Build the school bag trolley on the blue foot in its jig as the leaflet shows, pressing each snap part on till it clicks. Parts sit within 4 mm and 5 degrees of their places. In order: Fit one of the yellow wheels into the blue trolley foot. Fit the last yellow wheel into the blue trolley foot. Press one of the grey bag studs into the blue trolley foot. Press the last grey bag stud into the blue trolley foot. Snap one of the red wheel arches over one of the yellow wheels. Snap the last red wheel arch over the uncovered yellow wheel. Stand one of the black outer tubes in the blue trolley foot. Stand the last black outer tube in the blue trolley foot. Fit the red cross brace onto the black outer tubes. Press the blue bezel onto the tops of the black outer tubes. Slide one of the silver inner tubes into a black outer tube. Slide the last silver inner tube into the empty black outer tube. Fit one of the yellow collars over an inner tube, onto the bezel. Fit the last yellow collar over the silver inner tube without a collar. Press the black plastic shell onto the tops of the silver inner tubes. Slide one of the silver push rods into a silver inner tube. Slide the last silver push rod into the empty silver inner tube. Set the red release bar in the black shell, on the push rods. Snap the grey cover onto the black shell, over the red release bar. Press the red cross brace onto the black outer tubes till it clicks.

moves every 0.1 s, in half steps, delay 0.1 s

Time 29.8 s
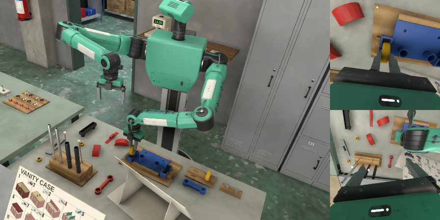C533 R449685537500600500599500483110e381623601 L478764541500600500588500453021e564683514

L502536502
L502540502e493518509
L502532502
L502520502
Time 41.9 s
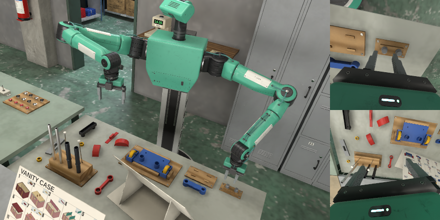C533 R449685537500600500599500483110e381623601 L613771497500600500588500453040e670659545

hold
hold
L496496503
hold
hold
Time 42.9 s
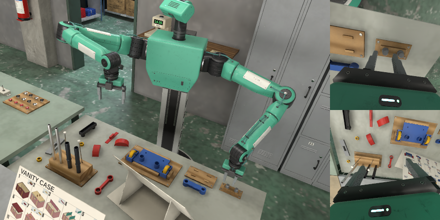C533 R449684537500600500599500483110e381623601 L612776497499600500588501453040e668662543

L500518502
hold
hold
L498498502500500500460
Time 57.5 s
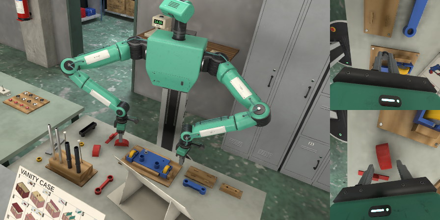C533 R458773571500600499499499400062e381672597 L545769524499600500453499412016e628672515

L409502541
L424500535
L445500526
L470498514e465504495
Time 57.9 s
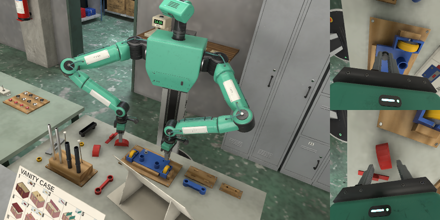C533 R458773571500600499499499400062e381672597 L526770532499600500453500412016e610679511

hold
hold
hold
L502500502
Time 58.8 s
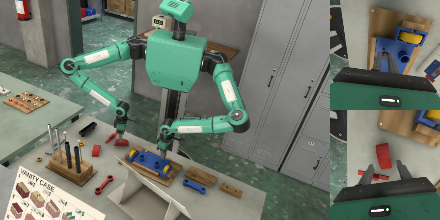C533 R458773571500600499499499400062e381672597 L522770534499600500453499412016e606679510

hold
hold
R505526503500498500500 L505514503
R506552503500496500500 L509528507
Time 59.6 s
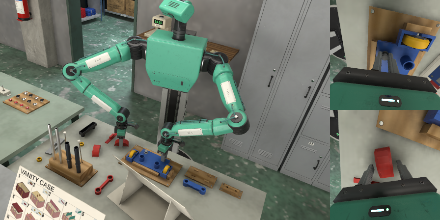C533 R459784572500600500501500400062e384678595 L524776534499600500453499412016e606683512

L500500502
R502498500500500502460
R502498500500500502460
R502498502500500500460
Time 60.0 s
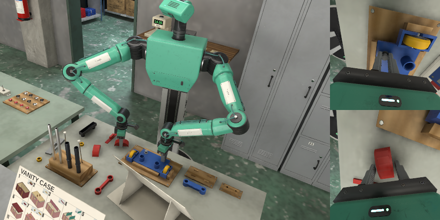C533 R459785572499600500501500400041e384679595 L524777534499600500453499412016e606683512

R500498502500500500490
R500498502500500500490
R502498502500500500490
hold
hold
L502498502
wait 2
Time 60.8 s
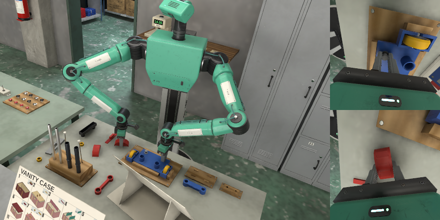C533 R459784572499600500501500400037e384679595 L524777534499600500453499412016e606683512

hold
hold
hold
R502498500
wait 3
L500506502
L500512502
L502516502
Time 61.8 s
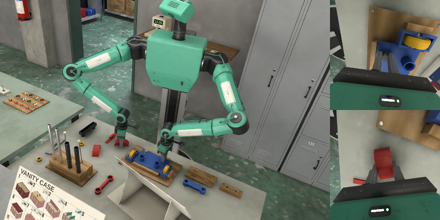C533 R459784572499600500501500400037e385679595 L524777534499600500453499412016e606684512

L502522502
L502522502
hold
hold
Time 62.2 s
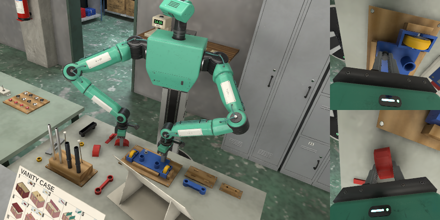C533 R459784572499600500501500400037e385679595 L524777534499600499453499412016e606684512

L502508502
L502496502
L502492502
hold
hold
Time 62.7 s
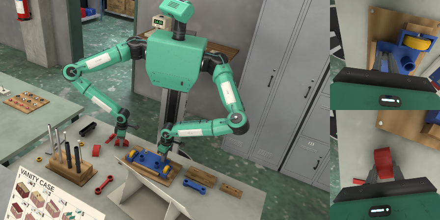C533 R459785571499600500501500400037e384679595 L524777534499600500453499412016e606684512

hold
hold
R504466499500492500500 L500502502
R510430497500482500500e490454489 L500504502500500500516
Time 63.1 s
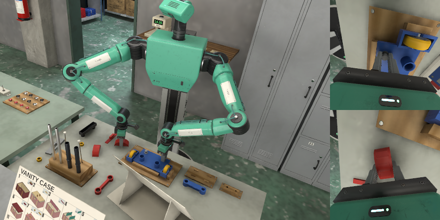C533 R459784572499600500501500400037e384679595 L524777534499600500453499412016e606683512

R522416485500476500500e500444470 L502502502
R537418473500472500500e512452456
R554430456500470500500
R567448446500470502500 L502494500
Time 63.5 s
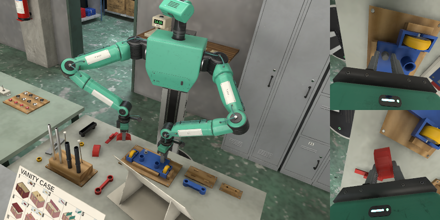C533 R463768568500600499518499402037e384669590 L524777534499600500453499412032e606684512

R574466439500470502500 L504468499
R576480437500470500500 L512440496500500500518e515460490
R580488438500470498500 L533430487
R580494438500470498500e579496427 L555436474
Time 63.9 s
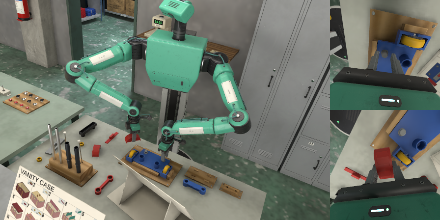C533 R479760555499600500540500409037e397666572 L525771534499600500453499412034e608680511

R580500436500470500500 L574450466
R580502434500470500500 L582464462
R580504436500470500500 L586474462
R576504437498470498500 L585480460
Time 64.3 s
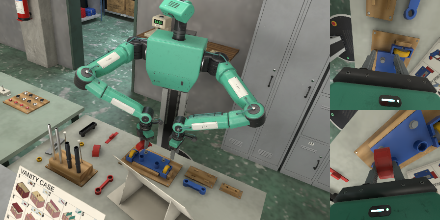C533 R496760541499600500560501420037e414665557 L539760526499600500453499412050e625669513

R576504437498470498500 L587482460e575464534
R576506439500470500500 L585484458500500498500
R576506439500470500500 L585486460
R574504439498470498500 L587488460
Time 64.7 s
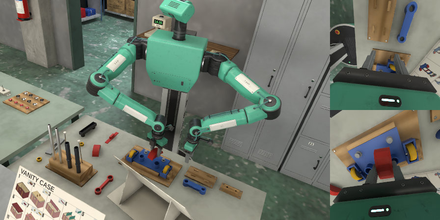C533 R513761526499600500577501436037e432667548 L558756517499600500453500412050e643662521

R562500449498476498500 L587488460
R545498461498482498500 L583486460
R524496481498490500500 L568488466
L549490477e523488523
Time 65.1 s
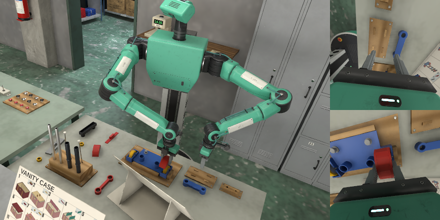C533 R527762515499600500588500452037e447669543 L578753507499600500453500412050e658658532

L525494489
R496498503500500498500 L508496497500500498500
hold
hold
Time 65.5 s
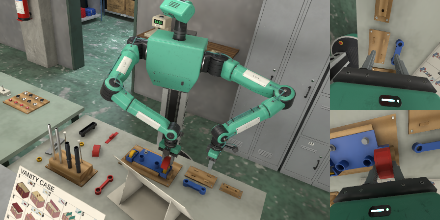C533 R528762514499600499588500453037e447669543 L585752504500600500453500412050e662656536

R500498502
hold
L496496503
R496500503 L494496503
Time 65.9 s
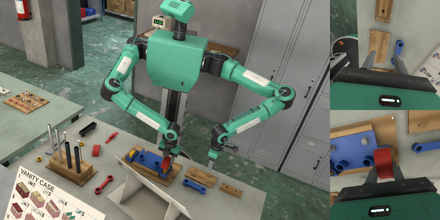C533 R528762514500600499588500453037e448669543 L585752504500600500453500412050e662656536

hold
R498498502
hold
hold
R500512502
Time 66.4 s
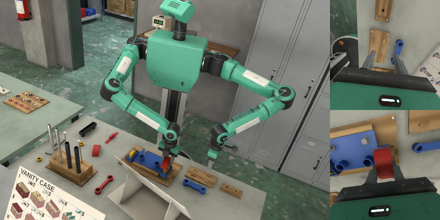C533 R528762514500600499588500453037e447670543 L584752504500600500453500412050e662656535

R500526500500498500500
R500526502
R498520502
R498522502
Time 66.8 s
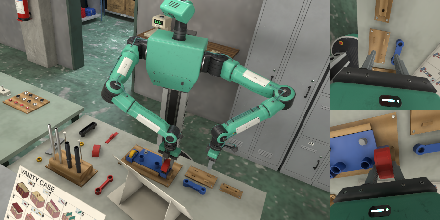C533 R528767514500600499589500454037e449672543 L584752504500600500453500412050e662656535

R498526502
R498526502
R498522502
R498522502
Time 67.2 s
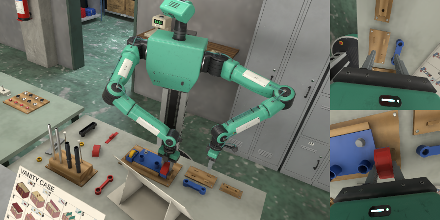C533 R528773513500600499589500454037e450676544 L584752504500600500453500412050e662656535

R498520502
hold
R499518504
hold
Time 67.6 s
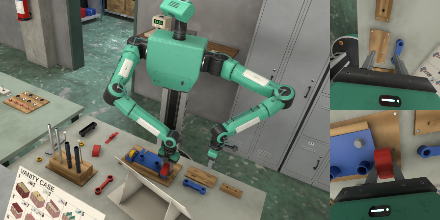C533 R528774513499600499589501454037e451677544 L584752504500600500453500412050e662656535

hold
hold
R499504504
R499494504
R499492504
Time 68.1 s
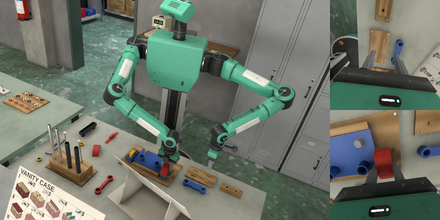C533 R528774513499600499589500454037e451677544 L584752504500600500453500412050e662656535

hold
R499492504
hold
hold
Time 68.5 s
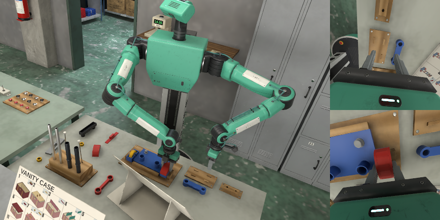C533 R528773514501600498589499454037e450677544 L584752504500600500453500412050e662656535

hold
R498500502
R498502502503500504515
R498502502
hold
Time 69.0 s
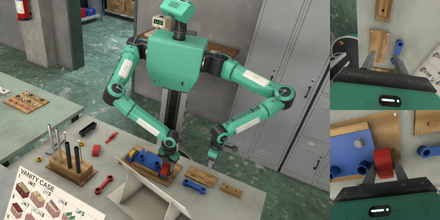C533 R528774513499600499589500454052e450677544 L584752504500600500453500412050e662656535

hold
R498492502
R498466502
R492438501498498498510
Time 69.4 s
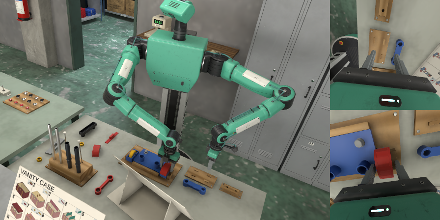C533 R528772514499600500589501454052e451677544 L584752504500600500453500412050e662656535

R466432501500494498500e459450498
R433444499500490500500
R411466502500486500500
R400484506500486500500
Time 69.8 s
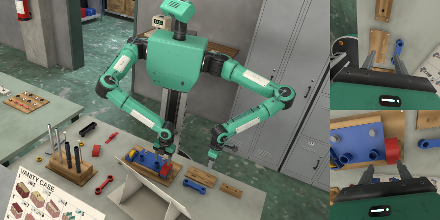C533 R519760513499600499591500459062e442667544 L584752504500600500453500412050e662656535

R397496512502488500500
R399504516502488500500
R402510520500486502500
R400512524500486502500
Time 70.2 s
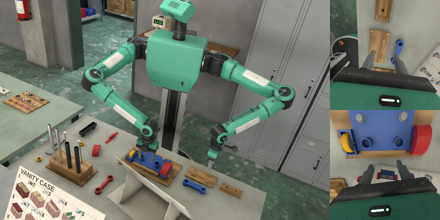C533 R496760515500600499595500469062e423663551 L584752504500600500453500412050e662656535

R403512528500488500500
R401514530500488500500e436490545
R404516534500486500500
R406516535500486500500
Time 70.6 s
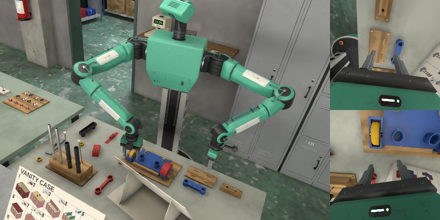C533 R475763521499600499598500479062e407661561 L584752504500600500453500412050e662656535

R408518539500488500500
R407518543500488502500
R409518545500488502500
R412518549500486500500
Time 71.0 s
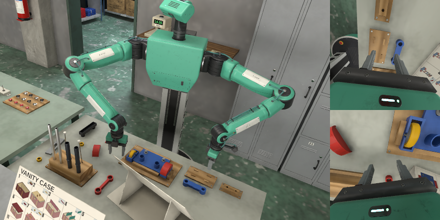C533 R454767530499600499599501489062e394660574 L584752504500600500453500412050e662656535

R414516552500486500500e450512576
R413516555500488500500e451510582
R417516558500488500500e458502576
R422514561500488500500e461514586
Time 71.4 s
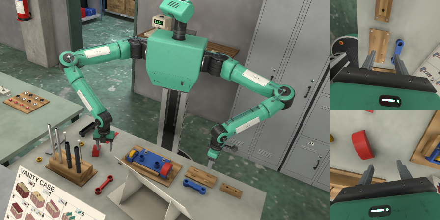C533 R435771541500600499600500499062e382660591 L584752504500600500453500412050e662656535

R437508555502490502500e468512577
R454504545500492502500
R477502523
hold
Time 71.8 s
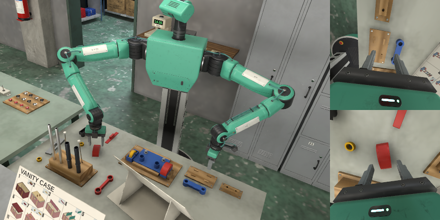C533 R423773552499600499600501506062e375661607 L584752504500600500453500412050e662656535

hold
hold
R502524502502502498500
R505550503
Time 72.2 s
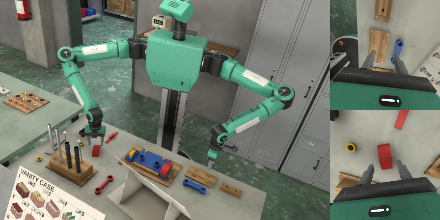C533 R423774551499600499600501506062e375661608 L584752504500600500453500412050e662656535

R503552504
R500536502
R500518502
hold
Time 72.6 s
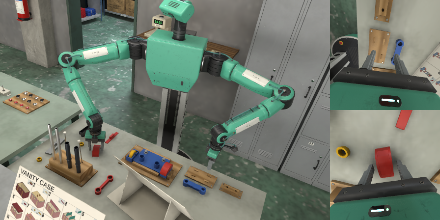C533 R423784552500600500600500505062e377667605 L584752504500600500453500412050e662656535

hold
R500498502500500500460
R500500500500500500460
R500500500500500500460
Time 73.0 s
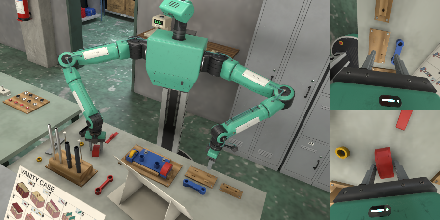C533 R423784552500600500600500505039e377667605 L584752504500600500453500412050e662656535

R502498502500500500490
R500498502500502500490
R500498502500500500490
R500498502500500500500
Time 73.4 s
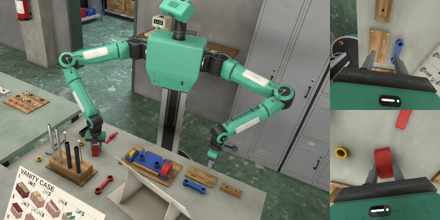C533 R423784552500600500600500504037e377667605 L584752504500600500453500412050e662656535

hold
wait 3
R508468501500506500500
R520438497500512500500
R543430492500518500500e499472490
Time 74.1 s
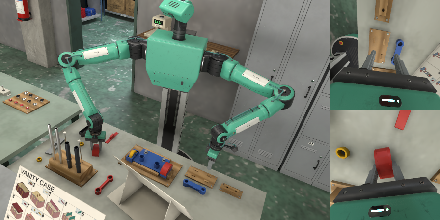C533 R424781552500600500600500503037e377666605 L584752504500600500453500412050e662656535

R565436487500520500500
R580446483500522500500
R588458482500522500500
R592466481500522500500
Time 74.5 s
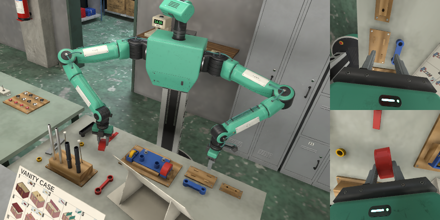C533 R437768549500600500599500488037e378662601 L584752504500600500453500412050e662656535

R592470481500522500500
R595472483500522500500
R595476483500522498500e547510429
R596482481500522498500
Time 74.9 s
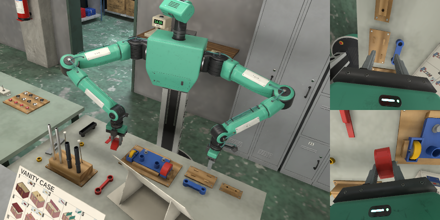C533 R457761544500600500596500471037e385665587 L584752504500600500453500412050e662656535

R590490481500520500500
R573504486500518500500
R550518493500514498500
R522514497
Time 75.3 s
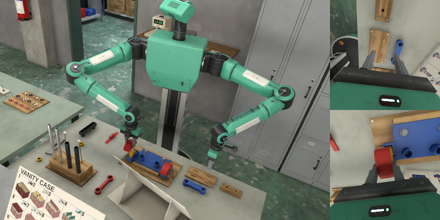C533 R476759540500600501590500456037e396669573 L584752504500600500453500412050e662656535

R504504501498502500500
R498498502498500500500
hold
R500502502
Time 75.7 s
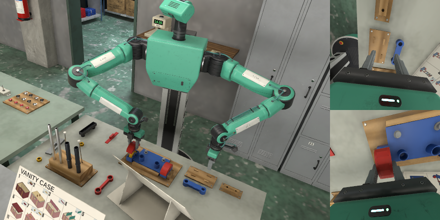C533 R479761540500600500589500454037e399671571 L584752504500600500453500412050e662656535

R498514502
R497524505
R497524505
R498522502
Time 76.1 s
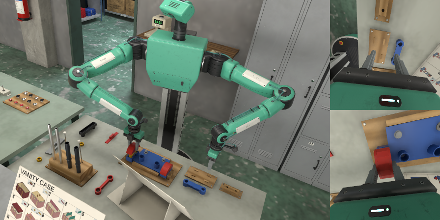C533 R479764540500600500589500454037e399673571 L584752504500600500453500412050e662656535

R500524500
R500528502
R498526502
R498522502
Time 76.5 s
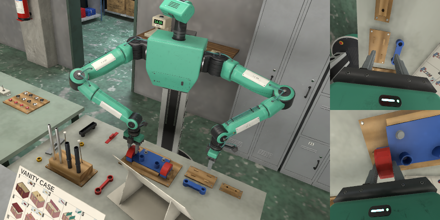C533 R479770540501600500589500454037e400676571 L584752504500600500453500412050e662656535

R498520502
R498520502
R498520502
hold
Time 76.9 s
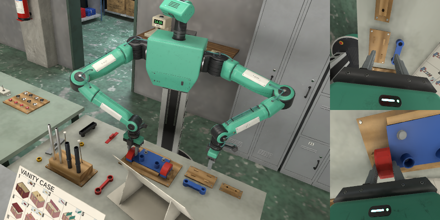C533 R479773540501600500589499454037e401678572 L584752504500600500453500412050e662656535

hold
hold
R498506502
R498494502
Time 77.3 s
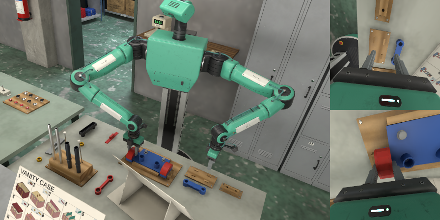C533 R479773540501600500589499454037e401678572 L584752504500600500453500412050e662656535

R500492502
R501492504
hold
hold
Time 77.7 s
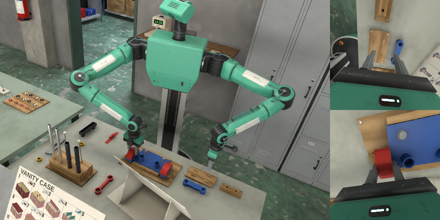C533 R479772540500600500589500454037e401678571 L584752504500600500453500412050e662656535

hold
R500500500
R500502500500498498515
R498502502
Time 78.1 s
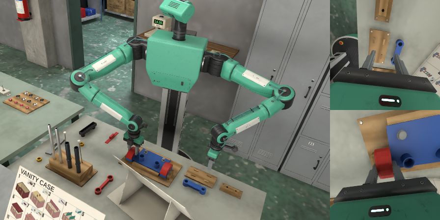C533 R479772540500600500589500454037e401677571 L584752504500600500453500412050e662656535

hold
hold
R498494502
R498464502500504500500
